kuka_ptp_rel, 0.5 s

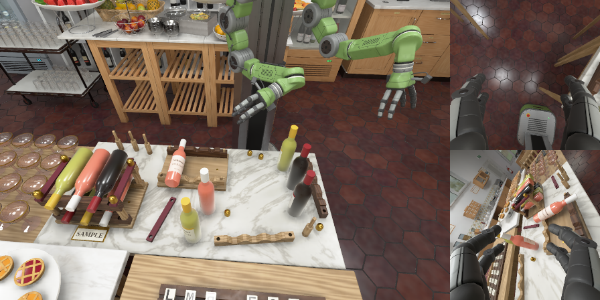R joints -15 -35 44 95 61 130 -4, 368 -360 281, 10 -93 -35, -62 21 -76, 78, tips 18 -47 147, 18 47 147, -18 46 146, -18 -47 146. L joints 6 -21 67 73 140 117 -128, 552 245 266, 40 4 -92, 13 -99 1, 126, tips 18 74 147, 18 -74 147, -18 -74 147, -18 74 147. Torso joints 840. Base. Camera 976 -662 809, -64 26 -73, 37 93 0

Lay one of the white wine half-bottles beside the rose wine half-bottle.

R: PTP_REL {A1 -18.00, A2 3.59, A3 5.77, A4 -13.61, A5 -16.55, A6 16.86, A7 -22.58}
R: GRIP(77.8)
